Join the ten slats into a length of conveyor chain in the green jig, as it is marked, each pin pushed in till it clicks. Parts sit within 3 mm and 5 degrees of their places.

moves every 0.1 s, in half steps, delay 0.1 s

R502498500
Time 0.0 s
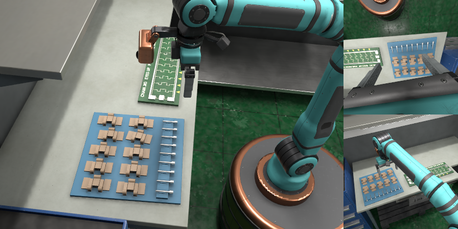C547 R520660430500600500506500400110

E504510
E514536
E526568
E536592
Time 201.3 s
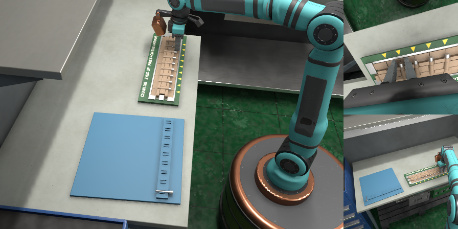C547 R519721553501600500490500400023

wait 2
R502480498
R501466494
R501454472
R500456444
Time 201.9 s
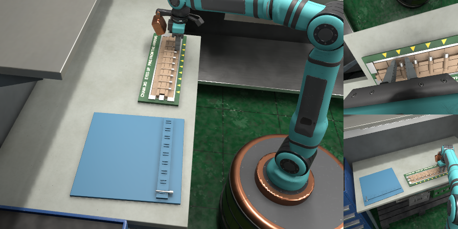C547 R519719553501600500490500400023

R501466405
R500478377
R500488359
R500494351
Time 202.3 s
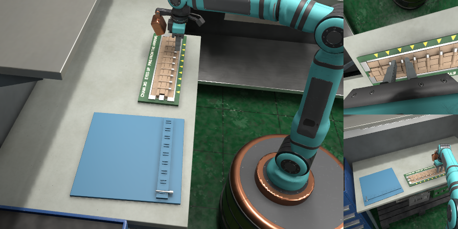C547 R519714541501600500490500400023

R499496347
R499498345
R499496345
R499498345
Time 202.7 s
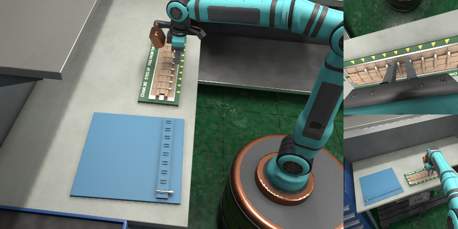C547 R519713518501600501490501400023

R499498347
R499498345
R499498345498502502500
R499498345
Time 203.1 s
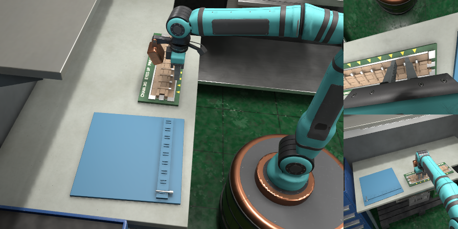C547 R518713494501600501490501400023

R499498345
R498498347
R498498347
R500498347
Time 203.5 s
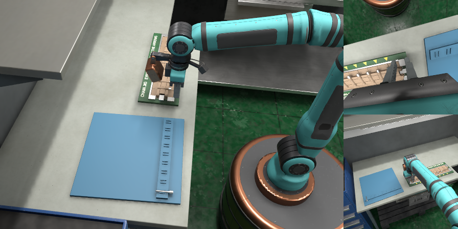C547 R518713471500600501489501401023

R500498345
R498496345
R498498345
R498498345
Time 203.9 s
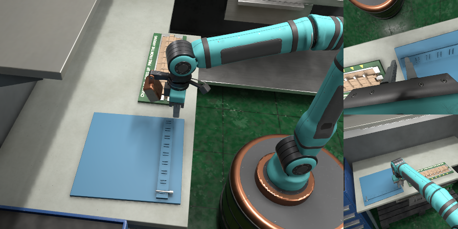C547 R517713447500600501489501401023

R498500345
R498498345
R498498347
R498498347
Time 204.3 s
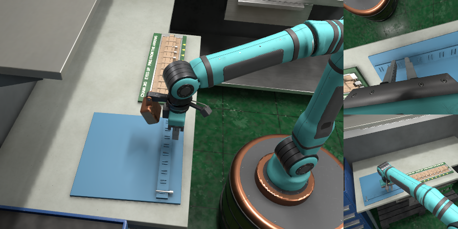C547 R517713423500600501489501401023

R498498347
R498498347
R498502349498502502500
R499506357
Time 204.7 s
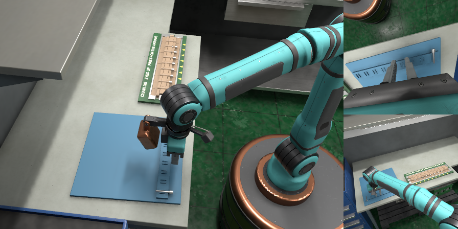C547 R516713399500600501489501401023

R498512386
R499518418498500500500
R499514454
hold
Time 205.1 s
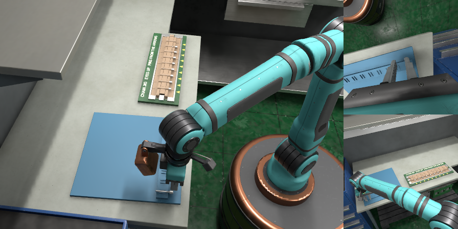C547 R516715380499600501489501401023

hold
R502498498
hold
hold
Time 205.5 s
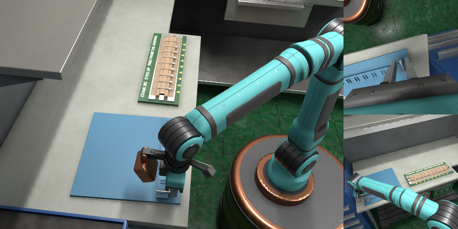C547 R516716377499600500489500401023

hold
hold
R500496504
R501496506
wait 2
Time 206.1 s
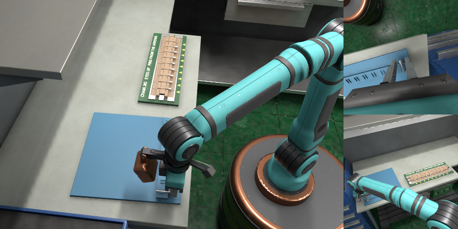C547 R515716377500600500489500401023

R502498504
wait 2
R500508504500494500500
R501520506500490500500
R501530506500490500500
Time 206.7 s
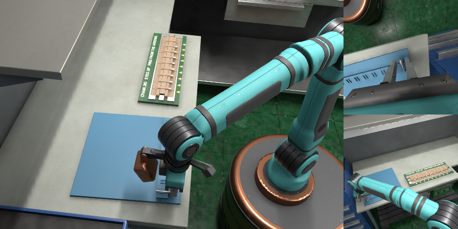C547 R516716378500600500489500401023

R500530504
R500520502500496500500
hold
hold
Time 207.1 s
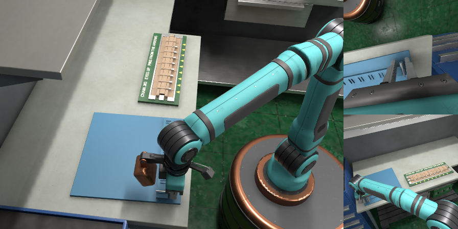C547 R515721378500600500494500400023

hold
R502498502500500500477
hold
hold
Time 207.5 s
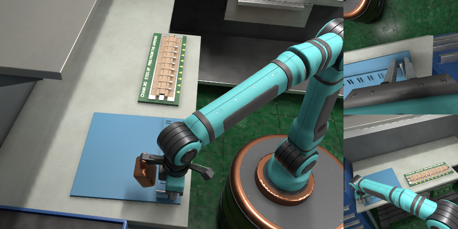C547 R515722378500600500494500400011

hold
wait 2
R502482504
R502466508
R504456528
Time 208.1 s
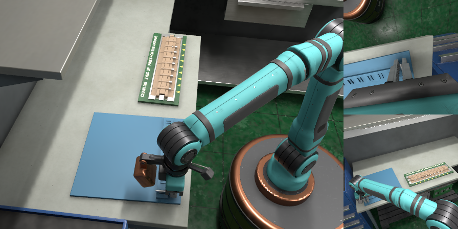C547 R515721378500600500494500400009

R507456556
R511466592
R515478621
R518488639500502500500
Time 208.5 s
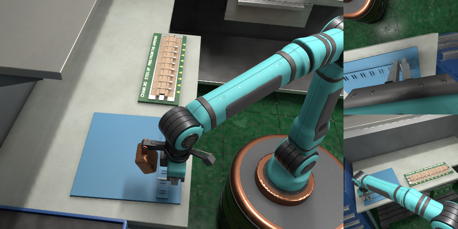C547 R516715387500600500494500400009

R519494649
R519498651
R518498651
R518500651
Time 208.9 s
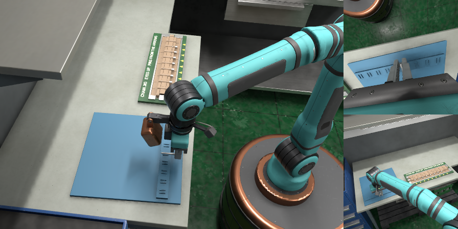C547 R519714409500600499493499400009

R518498653
R518500653
R520498653
R518500651
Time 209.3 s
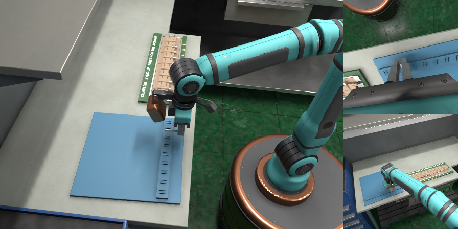C547 R521715433500600499493499400009

R518498651502502500500
R518500651
R519498653
R519498653
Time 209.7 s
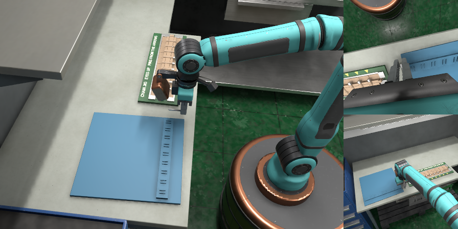C547 R524715456500600499493499400009

R520500653
R518500651
R518500651
R518498651
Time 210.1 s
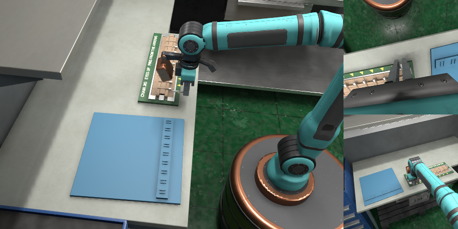C547 R526715480500600499492499400009

R518498653
R518498653
R518500653502502500500
R518500651
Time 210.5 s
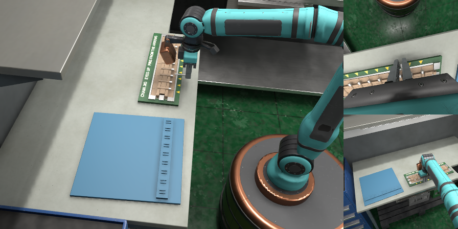C547 R529715503500600499492499400009

R518500651
R519498653
R519500653
R519500653
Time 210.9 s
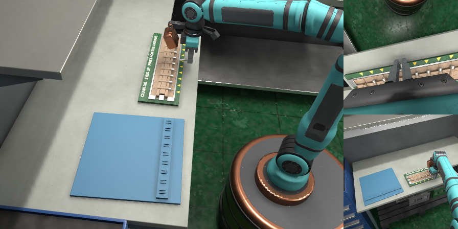C547 R531715526500600499491499400009

R517500651502502500500
R513508647
R506516638
R498526607
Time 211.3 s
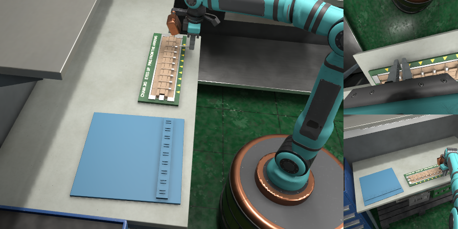C547 R534716550500600499491499400009

R491532571
R489526537
hold
hold
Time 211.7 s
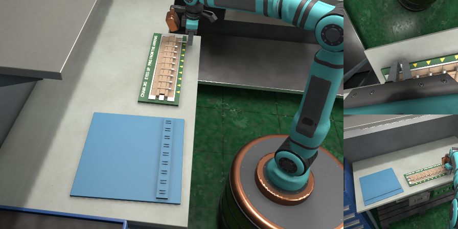C547 R533720561500600500491500400009

hold
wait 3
R502496496
hold
hold
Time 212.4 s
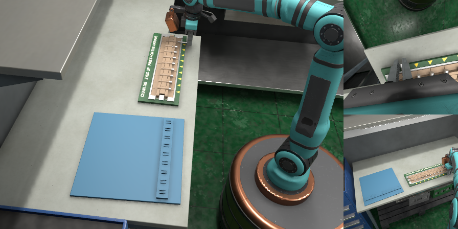C547 R532721562500600500491500400009

R502498496
hold
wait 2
R496496498500498500500
R490496499500498498500
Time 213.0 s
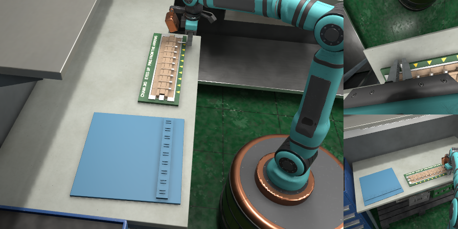C547 R532721561500600500491500400009

R482496502
R478496502
R472496500
R466498501
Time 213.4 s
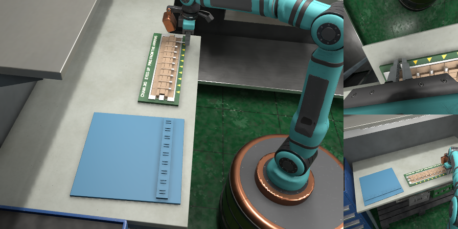C547 R529721562501600500491500400009

R462498501
R462498501
R468498501
R472498500
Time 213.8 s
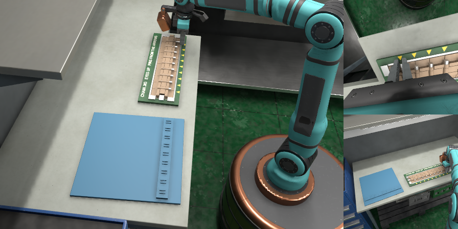C547 R524721562501600500491500400009

R476498500
R480498500
R486498499
hold
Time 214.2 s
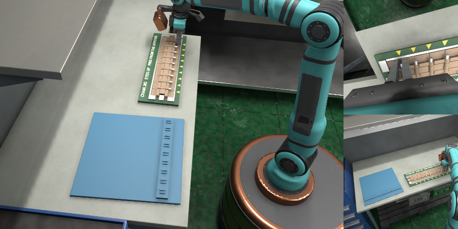C547 R520721562502600500491500400009

hold
hold
R500498498
R504498498
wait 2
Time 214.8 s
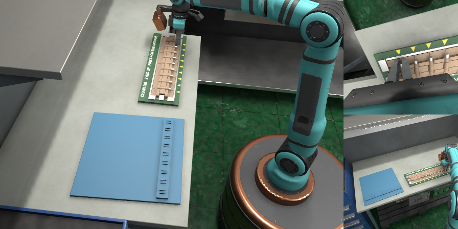C547 R520721562502600500491500400009

R504498498
hold
hold
R504498498500500500514
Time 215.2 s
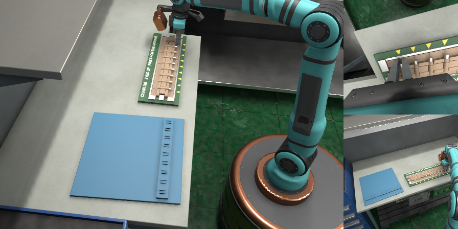C547 R520721562501600500491500400009

hold
hold
hold
R502496500
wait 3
R502482498
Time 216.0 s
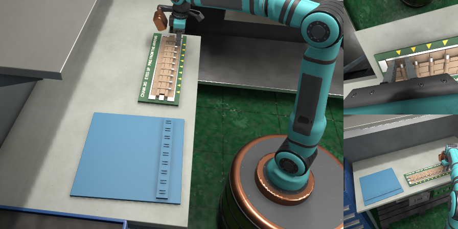C547 R520721562501600500491500400023

R502462496
R499432484
R493408470
R486392451
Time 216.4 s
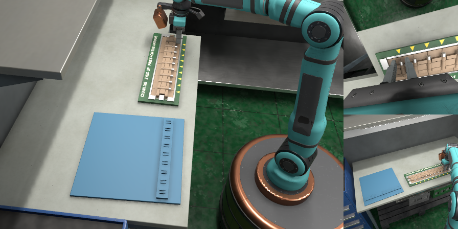C547 R520717562501600500491500400023

R482388433
R479390423
R479396420
R482414433
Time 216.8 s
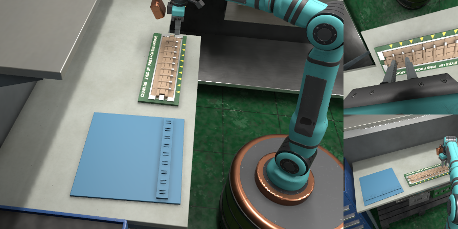C547 R517700553501600500491500400023

R488438449
R491462469
hold
R499490492
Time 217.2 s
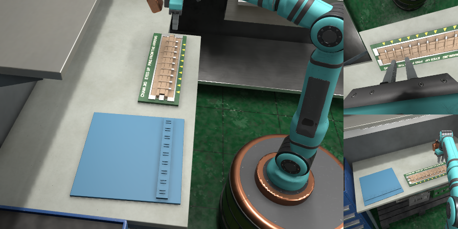C547 R515689544501600500491500400023

hold
hold
hold
hold
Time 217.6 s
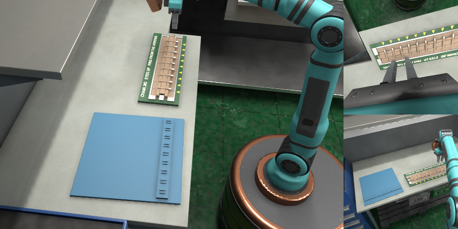C547 R514688544501600500491500400023

hold
hold
hold
hold
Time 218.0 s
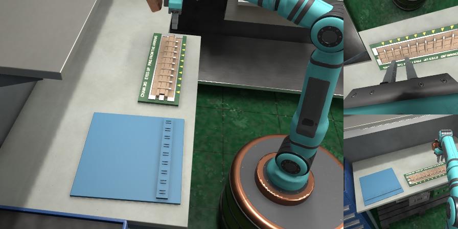C547 R514688544501600500491500400023

hold
hold
hold
hold
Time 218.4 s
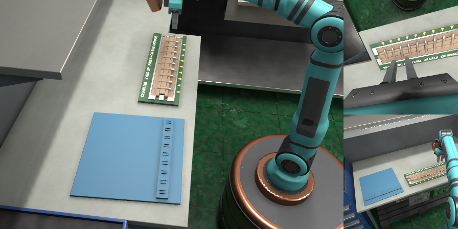C547 R514688544501600500491500400023

done
